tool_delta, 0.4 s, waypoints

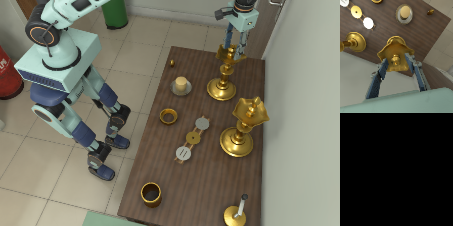R 237 679 730, 1 100 1, -45 0 89, 59. Base. Camera 932, -1 84 54, 100 1 0

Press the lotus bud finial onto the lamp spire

R535512473501498487497 B500500500
